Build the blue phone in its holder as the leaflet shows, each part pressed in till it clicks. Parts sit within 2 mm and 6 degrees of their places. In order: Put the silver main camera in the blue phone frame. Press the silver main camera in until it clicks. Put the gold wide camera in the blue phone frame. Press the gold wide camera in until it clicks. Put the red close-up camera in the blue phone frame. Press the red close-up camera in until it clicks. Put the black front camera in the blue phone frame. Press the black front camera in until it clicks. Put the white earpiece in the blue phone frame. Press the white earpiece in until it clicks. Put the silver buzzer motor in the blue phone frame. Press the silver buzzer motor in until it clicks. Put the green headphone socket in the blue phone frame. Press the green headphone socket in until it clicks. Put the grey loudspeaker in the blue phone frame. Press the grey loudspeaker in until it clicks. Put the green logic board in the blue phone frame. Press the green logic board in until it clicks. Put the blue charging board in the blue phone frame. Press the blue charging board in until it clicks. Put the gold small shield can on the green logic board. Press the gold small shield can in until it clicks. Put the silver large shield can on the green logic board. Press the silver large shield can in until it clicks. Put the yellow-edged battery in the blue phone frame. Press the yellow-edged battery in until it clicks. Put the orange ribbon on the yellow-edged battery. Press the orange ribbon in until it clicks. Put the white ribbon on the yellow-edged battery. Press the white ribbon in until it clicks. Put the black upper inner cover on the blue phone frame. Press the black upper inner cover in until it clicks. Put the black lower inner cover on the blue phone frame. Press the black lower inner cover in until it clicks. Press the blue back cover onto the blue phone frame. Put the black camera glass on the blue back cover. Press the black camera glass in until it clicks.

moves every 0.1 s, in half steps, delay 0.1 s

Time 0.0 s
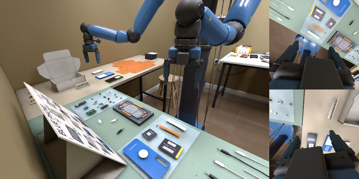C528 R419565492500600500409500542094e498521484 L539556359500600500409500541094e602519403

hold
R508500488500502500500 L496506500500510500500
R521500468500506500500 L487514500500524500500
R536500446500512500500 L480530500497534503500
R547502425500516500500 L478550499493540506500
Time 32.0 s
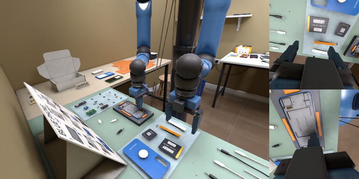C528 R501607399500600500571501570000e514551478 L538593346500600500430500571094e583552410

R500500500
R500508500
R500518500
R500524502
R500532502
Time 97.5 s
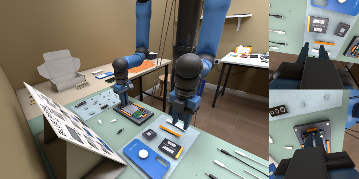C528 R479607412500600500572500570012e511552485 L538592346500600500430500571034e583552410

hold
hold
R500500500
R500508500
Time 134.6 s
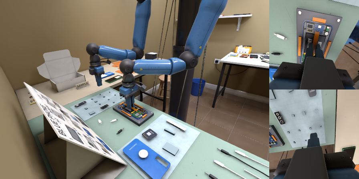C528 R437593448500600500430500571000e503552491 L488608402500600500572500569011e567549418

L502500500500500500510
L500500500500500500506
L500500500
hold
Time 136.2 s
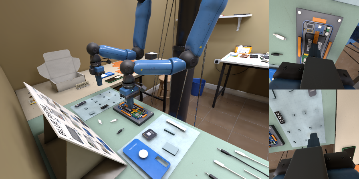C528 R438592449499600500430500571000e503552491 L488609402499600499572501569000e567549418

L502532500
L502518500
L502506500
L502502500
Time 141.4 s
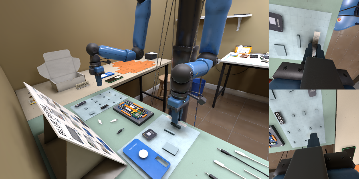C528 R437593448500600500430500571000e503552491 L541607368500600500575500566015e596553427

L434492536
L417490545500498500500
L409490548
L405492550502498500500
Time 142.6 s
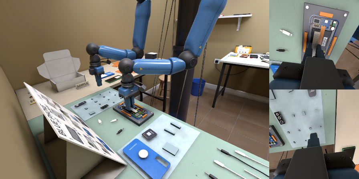C528 R437593448500600500430500571000e503552491 L487606397500600500572500569015e565549416

L494510506
L498502502
hold
hold
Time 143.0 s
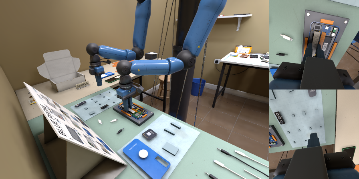C528 R437592448500600500430500571000e503552491 L485608399500600500572500570015e563548416

L500504500
L500506500
L500504500
L500500500498500500510
L500500500498500500506
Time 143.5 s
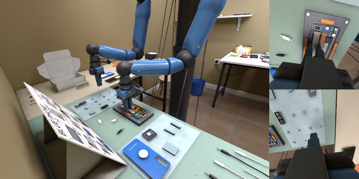C528 R437593448500600500430500571000e503552491 L485609399500600500572500570015e563548416

L500500500500500500500
hold
hold
hold
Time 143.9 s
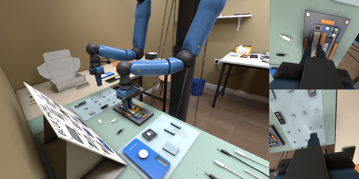C528 R437593448500600500430500571000e503552491 L485609399500600500572500570021e563548416

hold
L500496500
L500492500500500500479
hold
hold
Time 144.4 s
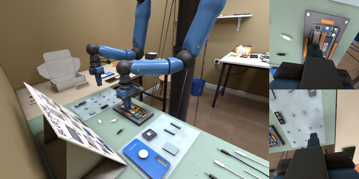C528 R437593448500600500430500571000e503552491 L485608399500600500572500570000e563548416

hold
hold
L500508500
L500518500
L500524500
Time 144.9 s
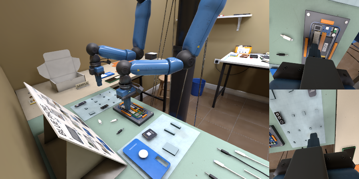C528 R437593448500600500430500571000e503552491 L485609399500600500572500570000e563548416

L502532500
L502534500
L502532500
L502518500
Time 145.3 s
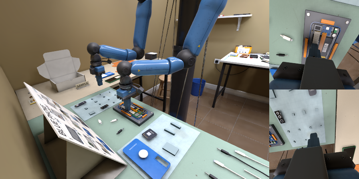C528 R438592449499600500430500571000e503552491 L485609398499600499572501570000e562548416

L502506500
L502502500
hold
hold
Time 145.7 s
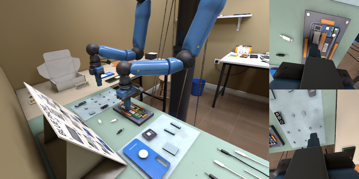C528 R437593448500600500430500571000e503552491 L485609398500600500572500570000e563548416

hold
L500492500
L502484498500498500540
L509486485500484500540
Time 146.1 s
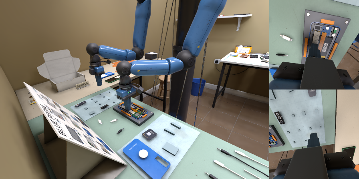C528 R437592448500600500430500571000e503552491 L485608399500600500572500570000e563548416

L520490467500468500540
L532492446500448500540
L541492430500432500540
L547494423500424500540
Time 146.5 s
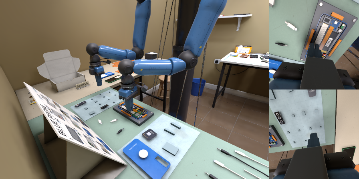C528 R437592449500600500430500571000e503552491 L489606391500600500553500585011e565549415

L547496419500420500534
L547500417500418500500
L547502417500418500500
L545504423500422498500
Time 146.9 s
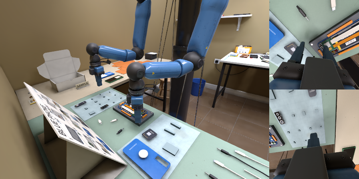C528 R437592448500600500430500571000e503552491 L499605373500600500494500600059e570550411

L541506428500430498500
L532506444498446500500
L522504463498464500500
L511502483498482500500
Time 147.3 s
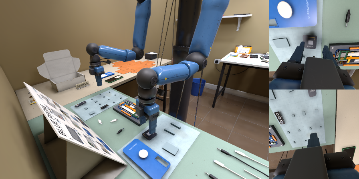C528 R437593448500600500430500571000e503552491 L508606358500600500444500583059e572549406

hold
L500498502500500500500
L500498502
L500502500
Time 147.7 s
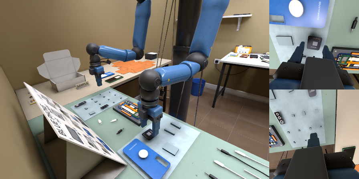C528 R437593448500600500430500571000e503552491 L510606356500600500438500578059e572549406

L500518500
L500532500
L500530502
L500520502
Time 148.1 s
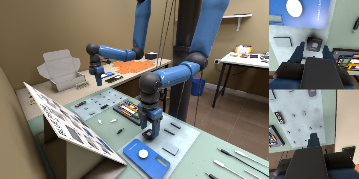C528 R437593448500600500430500571000e503552491 L510611356500600500438500578059e572549406

L500510500
hold
hold
L500500500500500500486
hold
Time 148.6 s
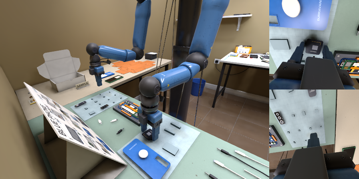C528 R437593448500600500430500571000e503552491 L510613356500600500438500578059e572549406

hold
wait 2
L500498500500500500494
hold
L500490500
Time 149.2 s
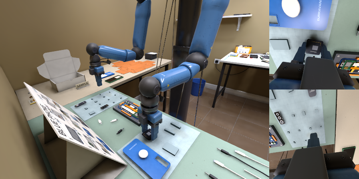C528 R437593448500600500430500571000e503552491 L509613356500600500438500578048e572549406

L502480500
L502476502
L500476502
L500486500
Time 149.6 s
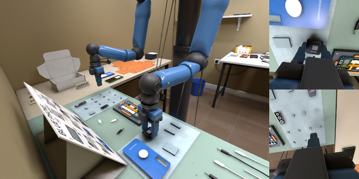C528 R437593448500600500430500571000e503552491 L510609356500600500438500578048e572549406

L500494500
hold
L500500500
L500500504
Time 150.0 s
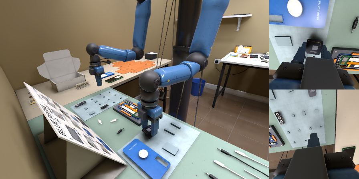C528 R437593448500600500430500571000e503552491 L510607356500600500438500578048e572549406

L492494526500498500500
L483486553500496500500
L471484582500492500500
L463486602500490500500
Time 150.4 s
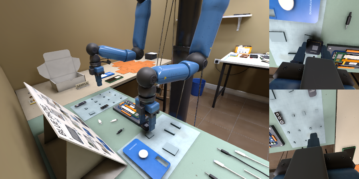C528 R437593448500600500430500571000e503552491 L506605367500600500435500576048e573550410

L465496606500492500500
L468508594502492500500
L478516565502494500500
L490518535
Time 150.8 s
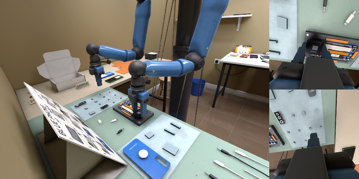C528 R437593449500600500430500571000e503552491 L499606385500600499431501572048e573551415

L495512514502498500500
hold
hold
hold
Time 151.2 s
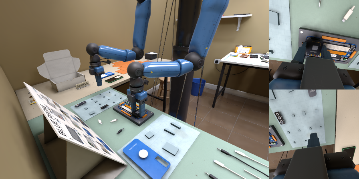C528 R437593448500600500430500571000e503552491 L498608388500600500430500571048e573551416

L500504500
L500508500
hold
L500500500500500500510
L500500500500500500506
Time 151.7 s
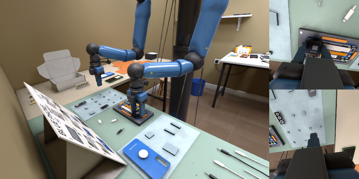C528 R437593448500600500430500571000e503552491 L498609388500600500430500572048e573551416

hold
hold
L500498500
L500494500
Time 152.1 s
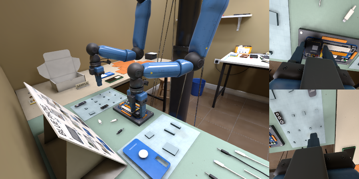C528 R437593448500600500430500571000e503552491 L498609388500600500430500572058e573551416

L500492500500502500500
L502494500
hold
hold
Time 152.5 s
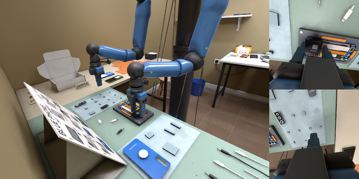C528 R437593448500600500430500571000e503552491 L498608388500600500431500572054e573551416

L500500500500500500469
hold
hold
hold
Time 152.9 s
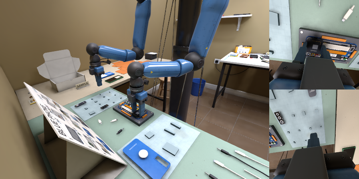C528 R437593448500600500430500571000e503552491 L498608388500600500431500572030e573551416

hold
hold
hold
L500508500
L500518500
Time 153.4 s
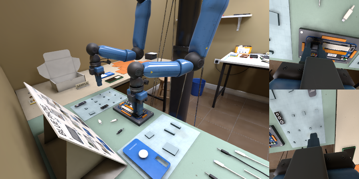C528 R437593448500600500430500571000e503552491 L498608388500600500431500572023e573551416

L500524500
L500532500
L500534500
L502532500
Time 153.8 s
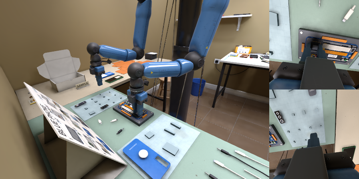C528 R438592449499600500430500571000e503552491 L498609388500600499431500572023e573551415

L502518500
L502506500
L500502502
hold
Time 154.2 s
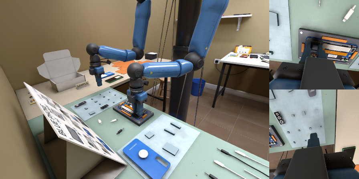C528 R437593448500600500430500571000e503552491 L498609388501600500431500572023e573551416

hold
hold
R479506483500500500536 L500492500
R454516463500498498500 L502484498
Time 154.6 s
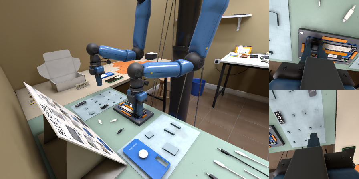C528 R435593447500600500430500571000e501551489 L498608388500600500431500572023e573551416

R433526448500496498500 L515480483
R418532435500494500500 L532480466
R414538430500494502500 L549476447
R420540433500496502500 L565472430
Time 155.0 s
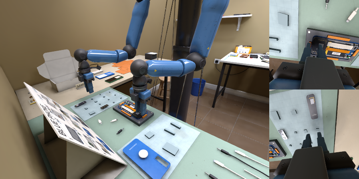C528 R418600434501600500427500568036e484544478 L505603381500600500431500572023e577552415

R437534448 L573472424500498500500
R456524463498498502500 L573472424
R477512483 L573474423
R494502496 L575474423
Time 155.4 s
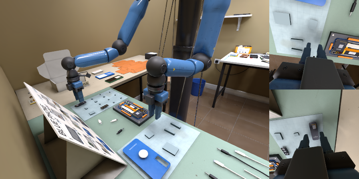C528 R408606425500600500426500567036e474537470 L519598366500600501430499572023e581552414

L573478424
L569482426
R500500500 L554486439
L537492458
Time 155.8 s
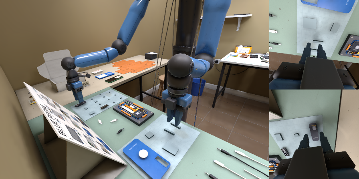C528 R408606425500600500426500567036e473536470 L535593350499600501430499571023e583552411

L517496479
L504498494
hold
hold
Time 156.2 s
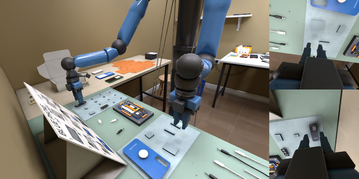C528 R408606425500600500426500567036e473536470 L538592346500600500430500572023e583552409

R500516500
R500532500
R500532502
R500522502
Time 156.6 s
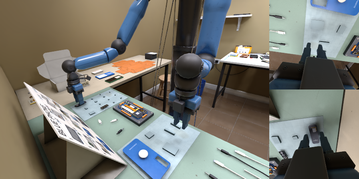C528 R408611425500600500426500567036e473536469 L538592346500600500430500572023e583552409

R500510500
R502502500
hold
hold
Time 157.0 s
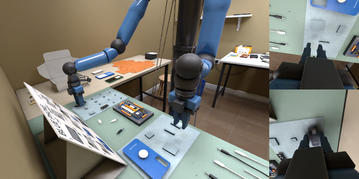C528 R408613425500600500426500567036e472535469 L538592346500600500430500572023e583552409

R500500500500500500486
hold
hold
hold
hold
